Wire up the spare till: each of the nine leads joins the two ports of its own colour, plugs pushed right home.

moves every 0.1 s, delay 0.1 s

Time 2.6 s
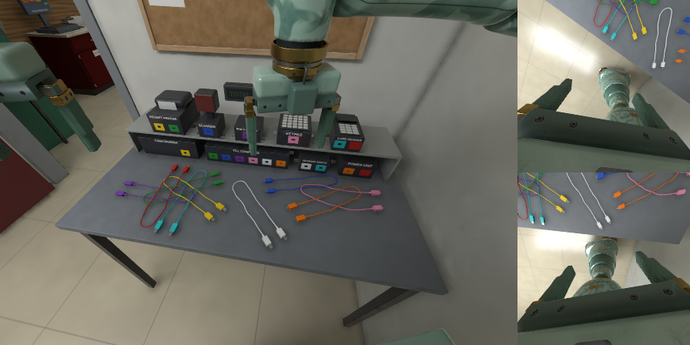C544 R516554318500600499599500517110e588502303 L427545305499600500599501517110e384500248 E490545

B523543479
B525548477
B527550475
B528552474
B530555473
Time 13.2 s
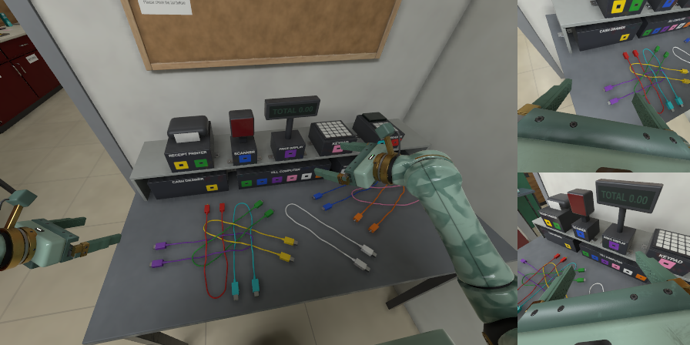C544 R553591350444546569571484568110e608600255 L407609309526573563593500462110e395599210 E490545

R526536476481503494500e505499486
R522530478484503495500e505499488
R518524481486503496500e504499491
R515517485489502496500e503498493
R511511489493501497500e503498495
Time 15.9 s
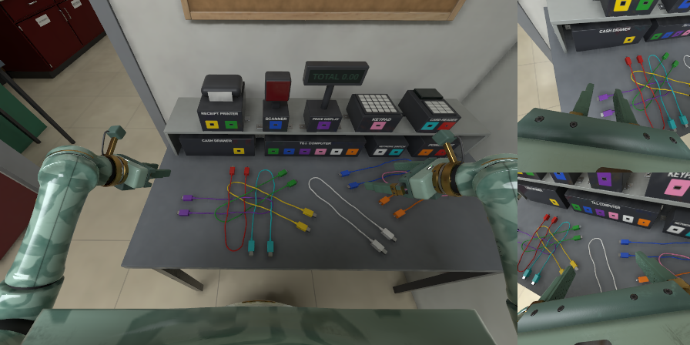C553 R586606326464573558585500553110e612597229 L436614336527577558591500458036e403602240 E500553

L540521528496489502500
L541521525496488502500
L542521522495488501497
L543521520495488501500
L542522520495488501500
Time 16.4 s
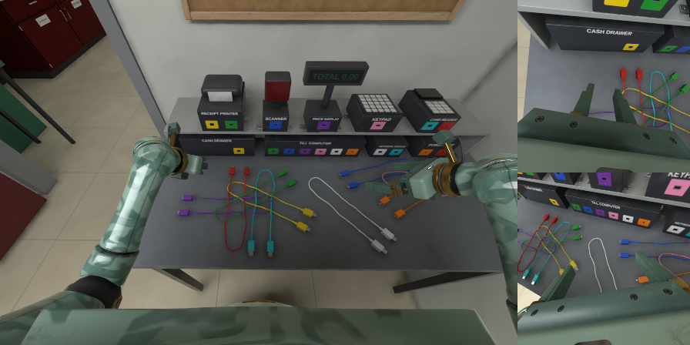C553 R586606326464573558585500553110e612597229 L457626350513582555598500478033e426607256 E500553

L539522525496489501500
L534522529496490500500
L526523527497492500500
L518524523498495500500
L509520514499497500500
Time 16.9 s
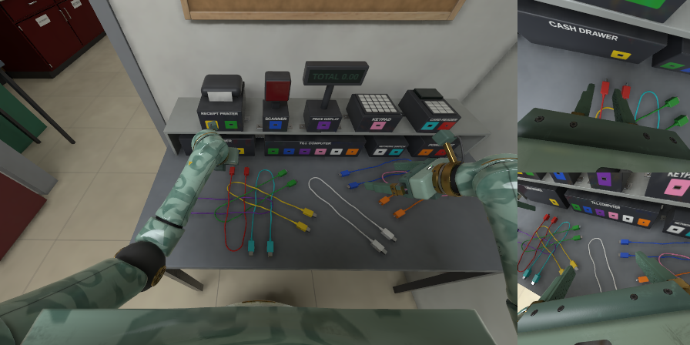C553 R586606326464573558585500553110e612597229 L475638363502586551600500496033e445603270 E500553

L504514506
L500507501
hold
L499501499
hold
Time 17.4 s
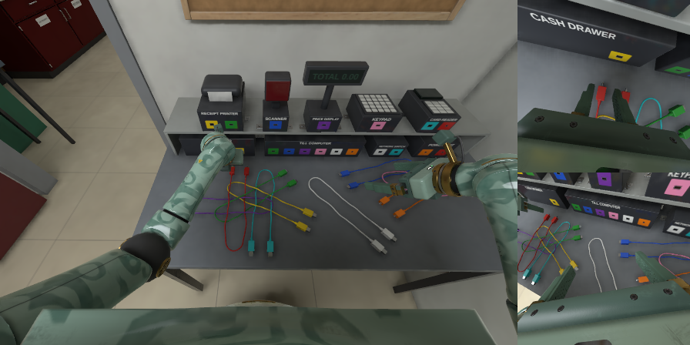C553 R586606326464573558585500553110e612597229 L477643366501586550600500497033e448600273 E500553

hold
L500503499
L500507499
L500513498
L500517498
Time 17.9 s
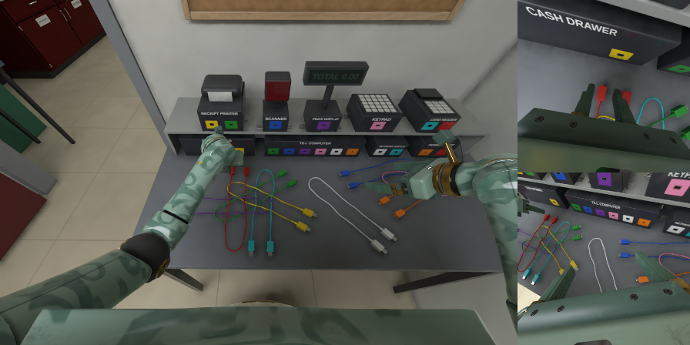C553 R586606326464573558585500553110e612597229 L477645366501586550600500497033e447600273 E500553

L500518498
L500516498
L500512499
L500507500
L500503500
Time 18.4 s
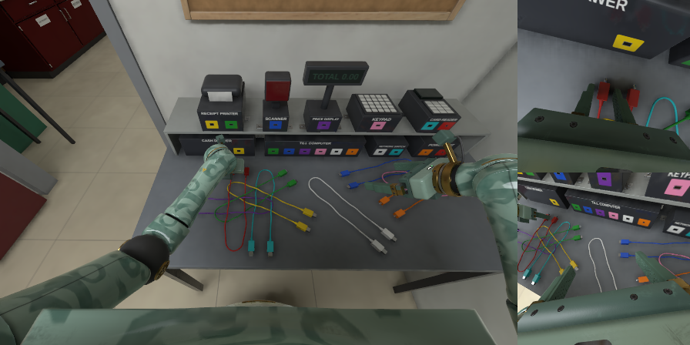C553 R586606326464573558585500553110e612597229 L477654365501587550600500497033e447601273 E500553

hold
hold
L500499499500500500467
hold
hold
L500500500
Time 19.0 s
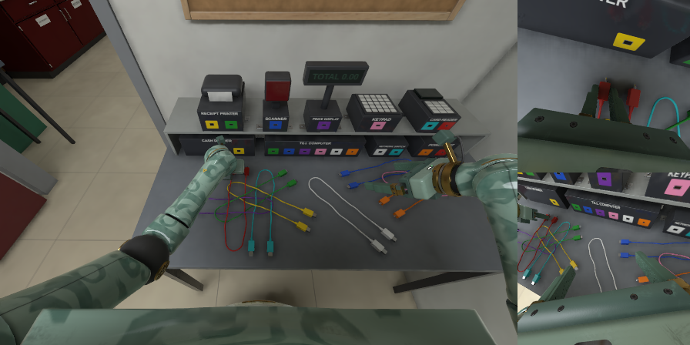C553 R586606326464573558585500553110e612597229 L477654365501587550600500497018e447601272 E500553

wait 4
L499495500
L497488499500498500500
L490479497500495500500
L482473495500491500500
L472472492500485500500e497505492
